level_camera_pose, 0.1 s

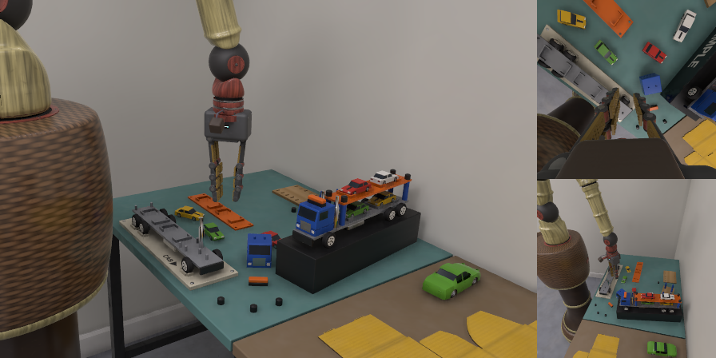R -72 412 1097, 0 100 1, 99 0 -17, 28. Base. Camera 573, 1 33 94, 100 -4 0
R482603524500600501599500483028 B500500500

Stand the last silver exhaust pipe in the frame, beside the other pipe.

R495603533500600501588500452028
